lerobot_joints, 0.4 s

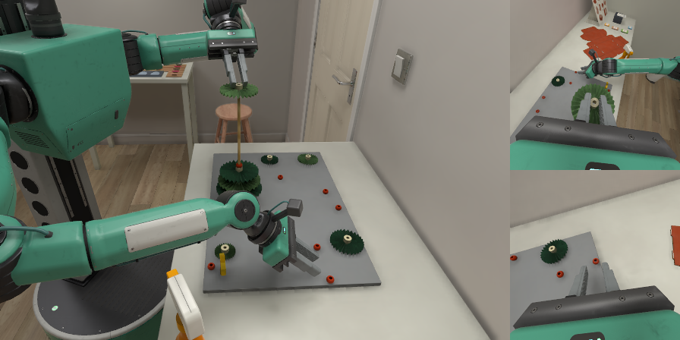R joints 74 39 -82 85 -136 46 46, 810 -192 65, 74 20 -64, 26 -97 0, 28. L joints 94 35 -66 113 -97 67 26, 571 3 364, 44 -63 -64, -82 -57 0, 16. Torso joints 546. Base. Camera 829 -668 591, -25 80 -55, 95 32 2
{"right_j1.pos": 73.8, "right_j2.pos": 38.8, "right_j3.pos": -82.5, "right_j4.pos": 85.2, "right_j5.pos": -135.8, "right_j6.pos": 45.6, "right_j7.pos": 46.0, "right_grip.pos": 26, "left_j1.pos": 94.3, "left_j2.pos": 35.4, "left_j3.pos": -65.8, "left_j4.pos": 113.2, "left_j5.pos": -97.2, "left_j6.pos": 67.3, "left_j7.pos": 25.9, "left_grip.pos": 15, "t1.pos": 545.6, "forward.pos": 0.0, "left.pos": 0.0, "turn_left.pos": 0.0}

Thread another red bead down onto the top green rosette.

{"right_j1.pos": 72.9, "right_j2.pos": 35.8, "right_j3.pos": -82.6, "right_j4.pos": 79.7, "right_j5.pos": -135.5, "right_j6.pos": 43.1, "right_j7.pos": 44.1, "right_grip.pos": 26, "left_j1.pos": 92.6, "left_j2.pos": 35.8, "left_j3.pos": -66.8, "left_j4.pos": 114.5, "left_j5.pos": -99.6, "left_j6.pos": 66.2, "left_j7.pos": 27.1, "left_grip.pos": 14, "t1.pos": 545.5, "forward.pos": 0.1, "left.pos": -0.2, "turn_left.pos": 0.0}
